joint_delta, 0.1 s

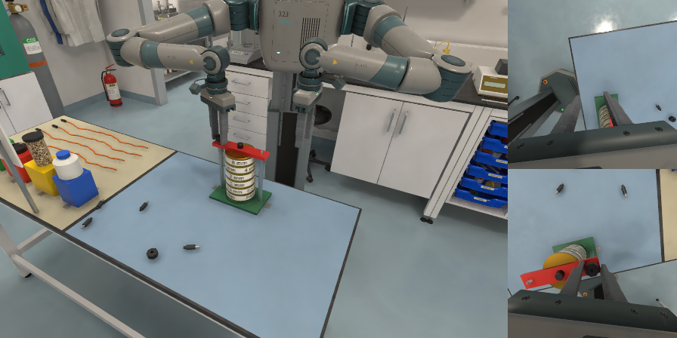R joints 73 51 -84 132 77 -92 -60, 446 -227 229, -1 0 -100, -64 -77 1, 40. L joints 77 24 -82 121 81 -99 -13, 472 52 269, 0 0 -100, 95 -30 -1, 56. Torso joints 856. Base. Camera 1293 21 712, -81 -12 -57, -16 99 2

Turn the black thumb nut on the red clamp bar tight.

R521504474502502520137500 B500500500
